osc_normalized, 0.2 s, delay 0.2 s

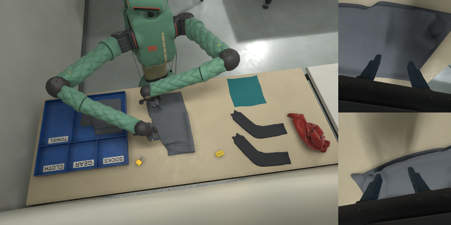R 755 -220 74, 1 31 -95, -100 -2 -2, 59. L 549 -129 80, 5 28 -96, -98 18 0, 60. Base. Camera 1088 -214 1237, -36 10 -93, 33 94 -2

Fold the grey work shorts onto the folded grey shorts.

[-0.131, 0.016, -0.012, -0.090, 0.023, -0.079, -0.08, 0.138, 0.179, -0.015, -0.086, 0.024, -0.012, -0.09, 0.000, 0.000, 0.000]
